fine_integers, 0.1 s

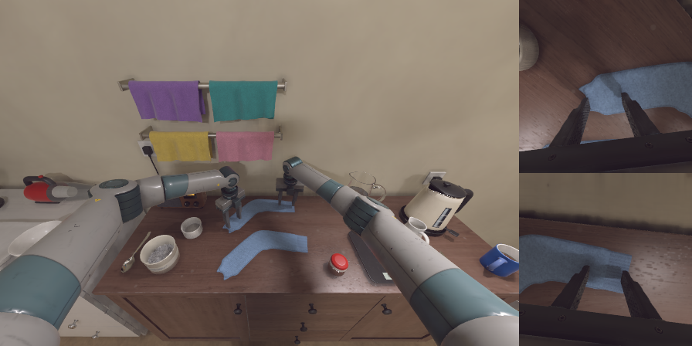R 805 -143 141, 14 0 -99, -5 -100 -1, 60. L 689 124 140, 0 0 -100, 76 -65 0, 60. Base. Head 0 35. Camera 146 0 802, 82 0 -58, 0 -100 0
80498,-14263,14144,-31298,737,-2192,5988,68910,12369,13964,-28492,-13218,-28,5987,0,0,0,3,6097

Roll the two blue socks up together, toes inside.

80519,-14281,14057,-31294,736,-2190,5988,68927,12348,13878,-28492,-13218,-24,5987,-8,10,0,-15,6096
